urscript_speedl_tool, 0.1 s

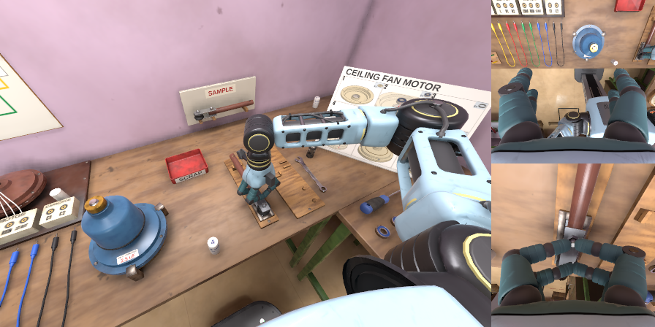R 41 475 309, 5 100 -7, 79 0 61, 3, tips 19 -10 108, 19 9 109, -19 5 107, -19 -5 107. L -370 57 144, 0 100 0, 91 0 42, 112, tips 19 66 131, 19 -66 131, -19 -66 131, -19 66 131. Base. Head -25 47. Camera 516, 0 73 68, 100 0 0

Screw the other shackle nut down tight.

speedl(in_tool([-0.004, -0.013, 0.000, 0.01, -0.01, 0.10]), a=5) # right
rq_move(255) # right
set_thumb([0.000, 0.000, 0.000]) # right
set_index([0.000, 0.000, 0.000]) # right
set_middle([0.000, 0.000, 0.000]) # right
set_ring([0.000, 0.000, 0.000]) # right
speedl(in_tool([0.000, 0.000, 0.000, 0.00, 0.00, 0.00]), a=5) # left
rq_move(0) # left
set_thumb([0.000, 0.000, 0.000]) # left
set_index([0.000, 0.000, 0.000]) # left
set_middle([0.000, 0.000, 0.000]) # left
set_ring([0.000, 0.000, 0.000]) # left
set_base([0.000, 0.000, 0.00])
set_head([0.00, 0.00])
